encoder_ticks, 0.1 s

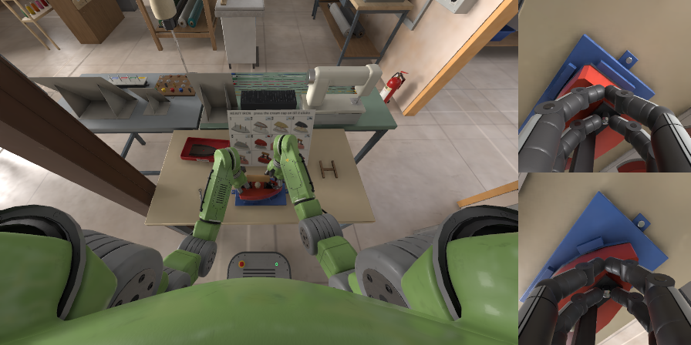R joints -14 -10 53 57 140 129 -74, 469 -73 89, -7 9 -99, -74 -68 -1, 0, tips 18 -6 147, 18 7 148, -18 14 146, -18 -10 147. L joints -14 -8 25 93 136 133 5, 446 86 89, 7 -10 -99, 78 62 0, 0, tips 18 6 147, 18 -7 147, -18 -10 147, -18 13 146. Torso joints 847. Base. Head 0 60. Camera 98 0 827, 50 0 -87, 0 -100 0
1887,1936,2655,2692,3638,3517,1208,0,18,-6,147,18,7,148,-18,14,146,-18,-10,147,1886,1953,2338,3108,3593,3556,2109,0,18,6,147,18,-7,147,-18,-10,147,-18,13,146,847,0,0,2048,2048,2732

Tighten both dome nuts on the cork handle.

1895,1905,2618,2776,3651,3501,1479,0,18,-1,145,18,-1,145,-18,9,145,-18,-5,145,1914,1973,2382,3024,3600,3584,1724,0,18,1,145,18,0,145,-18,-4,145,-18,8,145,847,0,0,2048,2049,2731
